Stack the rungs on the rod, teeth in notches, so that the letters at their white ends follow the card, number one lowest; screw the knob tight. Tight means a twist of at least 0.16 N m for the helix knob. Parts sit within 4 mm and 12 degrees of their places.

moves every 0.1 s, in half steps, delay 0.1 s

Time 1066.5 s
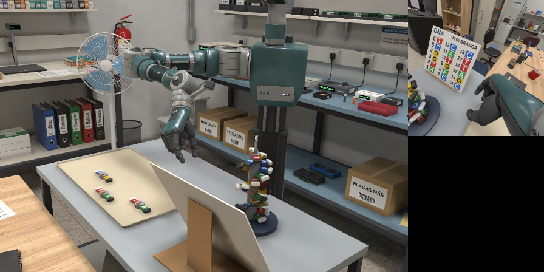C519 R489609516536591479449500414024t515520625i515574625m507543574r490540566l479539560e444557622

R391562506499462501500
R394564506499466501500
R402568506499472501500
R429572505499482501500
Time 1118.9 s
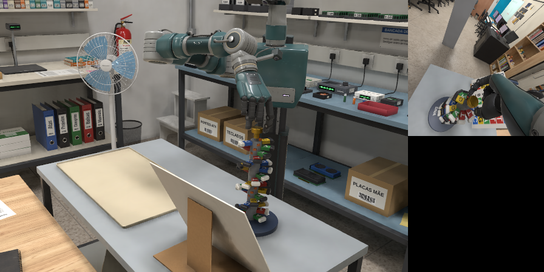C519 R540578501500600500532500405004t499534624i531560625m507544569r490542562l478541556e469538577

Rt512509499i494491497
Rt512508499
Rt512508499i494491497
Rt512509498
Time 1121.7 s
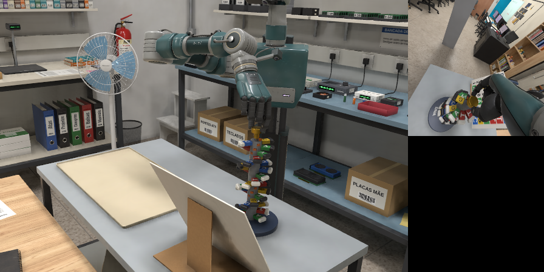C519 R540578501500600500532500405011t509529624i520565625m507544569r490542562l478541556e469538577

Ri498487496
Rt503498499i498503499
Rt501495500i499505500
Rt499496500i502504500
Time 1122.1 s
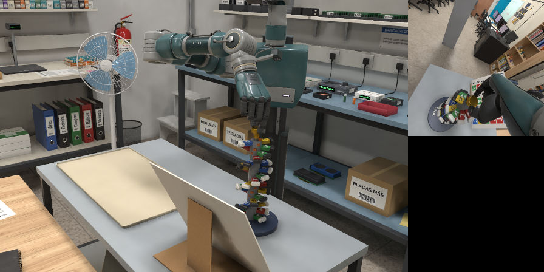C519 R540578501500600500532500405015t515527624i515568625m507544569r490542562l478541556e469538577

Rt493499500i507501500
Rt487503500i513497500
Rt485507500i514493500
Rt490508500i510492500
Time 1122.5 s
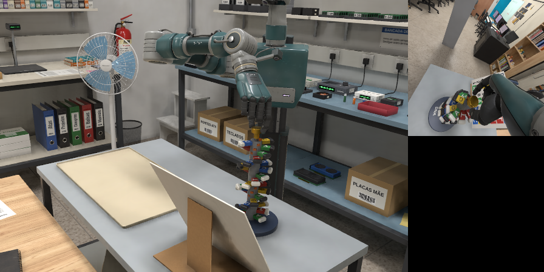C519 R540578501500600500532500405016t505526624i526569625m507544569r490542562l478541556e469538577

Rt499510500i502491499
Rt507512499i495488497
Rt510513498i492487496
Rt512508499i494491497
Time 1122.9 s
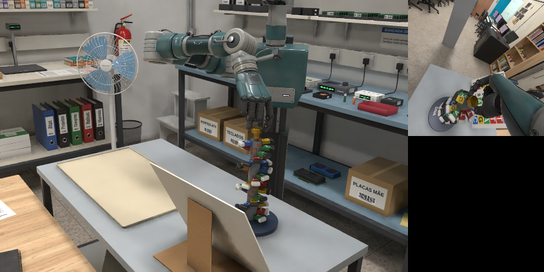C519 R540578501500600500532500405002t500535624i530559624m507544569r490542562l478541556e469538577

Ri494491497
Rt512508499i494491497
Rt512510497i493491496
Rt513511497i493491496
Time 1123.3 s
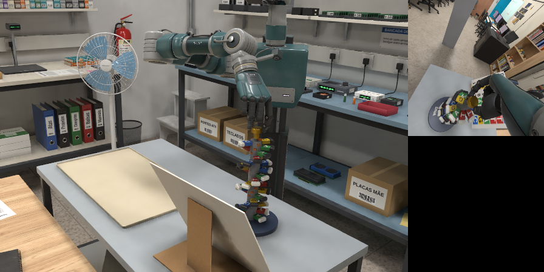C519 R540578501500600500532500405006t503532624i527561625m507544569r490542562l478541556e469538577

Rt513512496i493490496
Rt512513496
Rt511514495i496487496
Ri498487496
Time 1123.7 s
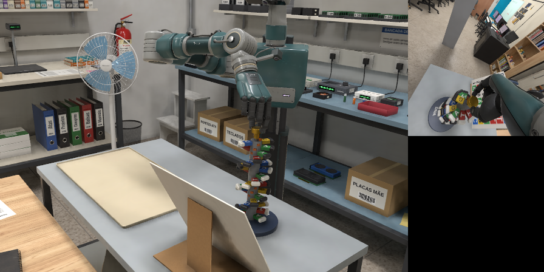C519 R540578500500600500532500405012t511528624i519565625m507544569r490542562l478541556e469538577

Rt502499499i497502499
Rt501496500i499505500
Rt500496500
Rt495498500i504502500
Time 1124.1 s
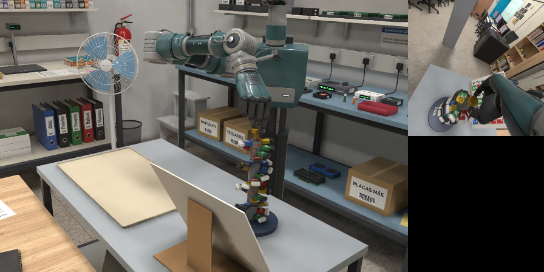C519 R540578501500600500532500405016t515526624i515569625m507544569r490542562l478541556e469538577

R503500500t489501500i511499500
Rt485506500i515495500
Rt487508500i513493500
Rt495509499i505491499
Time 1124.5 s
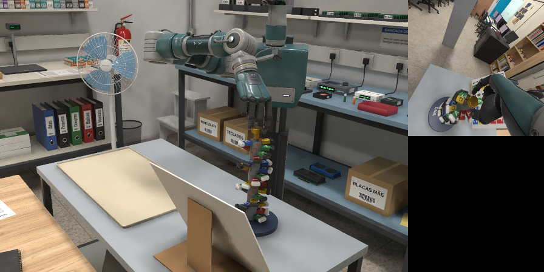C519 R540578500500600500532500405014t501527624i529567625m507544569r490542562l478541556e469538577

Rt504511499i496489498
Rt510513498i492486496
Rt512509500i493490497
Ri495491497
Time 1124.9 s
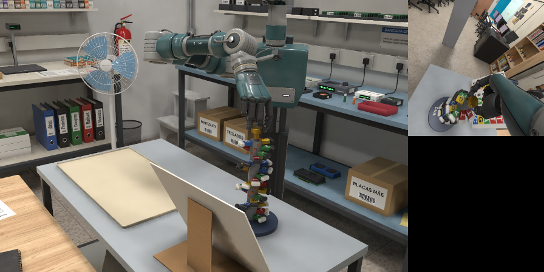C519 R540578501500600500532500405002t500535624i529559625m507544569r490542562l478541556e469538577

Rt513508499i495491497
Ri494491496
Rt513510497i493491496
Rt513511496i493490495
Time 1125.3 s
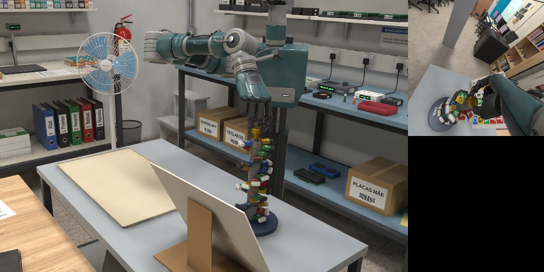C519 R540578500500600500532500405007t503531624i526562625m507544569r490542562l478541556e469538577

Rt513512496i494489496
R503500503t512514496i495488496
Rt511515495
Rt504500499i497501500
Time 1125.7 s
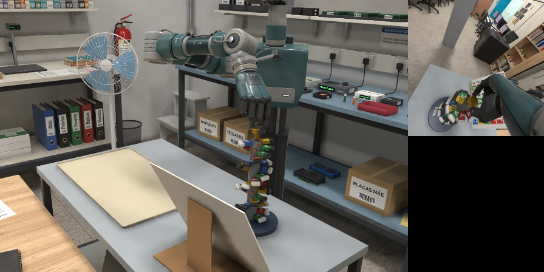C519 R540578500500600500532500405012t512528624i517566625m507544569r490542562l478541556e469538577

Rt502497499i498503500
Rt501496500i499505500
Rt498497500i502503500
Rt492500500i509501500
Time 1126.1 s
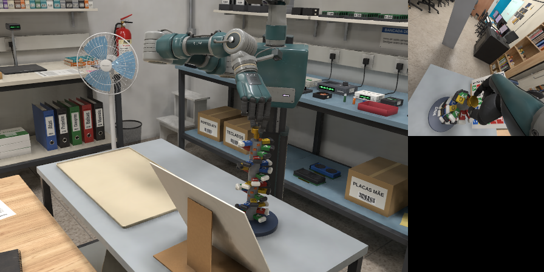C519 R540578501500600500532500405018t514525624i515570625m507544569r490542562l478541556e469538577

Rt486504500i514496500
Rt485508500i514493500
Rt492508500i508492499
Rt501510499i500490498
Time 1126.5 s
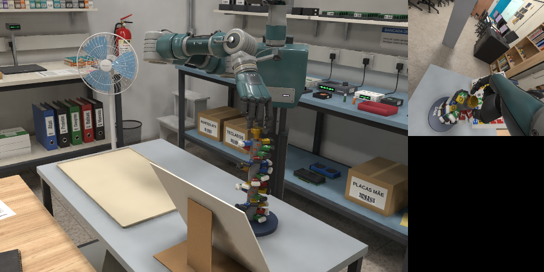C519 R540578501500600500532500405011t499529624i531565625m507544569r490542562l478541556e469538577

Rt509513499i494487497
Rt511513498i493487496
Rt512508499i494491497
hold
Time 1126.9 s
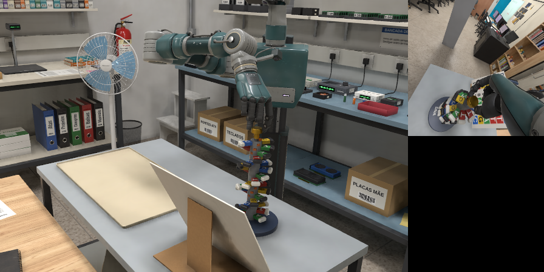C519 R540578501500600500532500405002t500535624i529559625m507544569r490542562l478541556e469538577

Rt512508498i493492496
Rt513510497i493491496
Rt513511497i493491496
Rt513512496i494490496
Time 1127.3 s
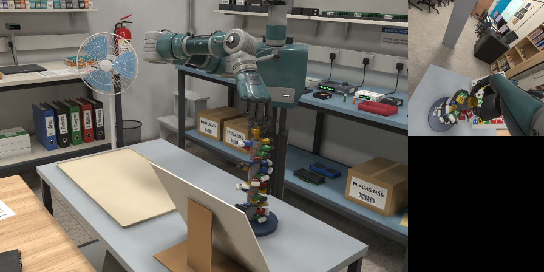C519 R540578501500600500532500405008t505531624i524563625m507544569r490542562l478541556e469538577

Rt512513496i494489496
Rt511514496
Ri498487496
Rt502499499i498502500
